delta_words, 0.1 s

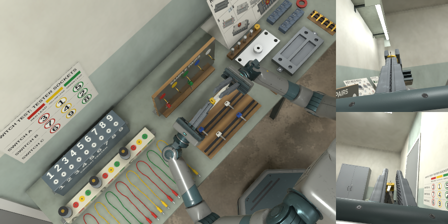R 78 1490 624, -58 -55 -60, -72 -1 70, 20. L 39 1523 586, 61 -49 62, 71 0 -70, 1. Base. Camera 1813, -8 94 34, 100 8 0

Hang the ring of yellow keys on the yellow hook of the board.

R right 40 down 32 away 28 tipaway 11 ccw 4 L left 3 down 8 away 6 tipnear 6 ccw 1 tipleft 6 close 1 B500500500
